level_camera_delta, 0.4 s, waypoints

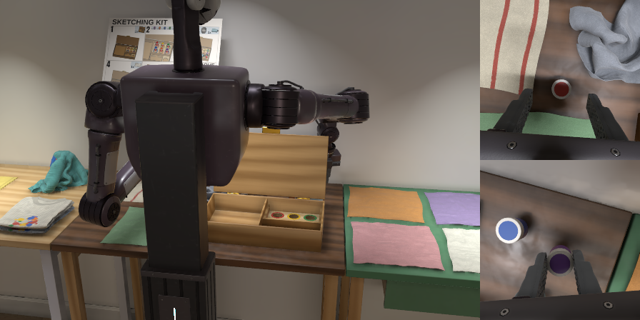R 296 767 1759, -4 98 20, 98 0 17, 29. L -242 721 1651, 5 95 30, 99 0 -17, 64. Base. Camera 814, 0 36 93, 100 1 0

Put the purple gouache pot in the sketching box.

R540450471500503500495 L500500499
